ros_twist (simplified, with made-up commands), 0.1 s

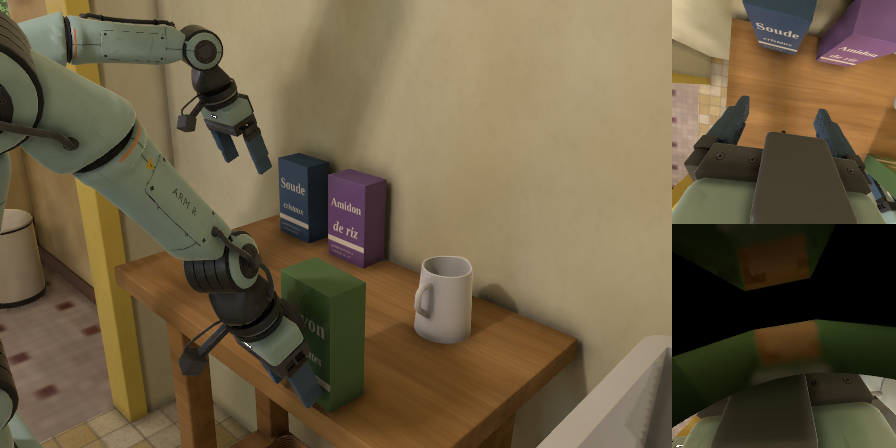R 272 -280 810, 42 -2 -91, -6 -100 0, 56. L 494 111 988, 37 0 -93, -1 -100 -1, 94. Camera -137 -774 1291, 65 66 -37, 72 -70 0

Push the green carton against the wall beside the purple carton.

right_twist: {linear: {x: 0.014, y: -0.005, z: 0.000}, angular: {x: 0.01, y: 0.01, z: 0.11}}
right_gripper: {position: 0.056}
left_twist: {linear: {x: 0.000, y: 0.000, z: 0.000}, angular: {x: 0.00, y: 0.00, z: 0.00}}
left_gripper: {position: 0.094}
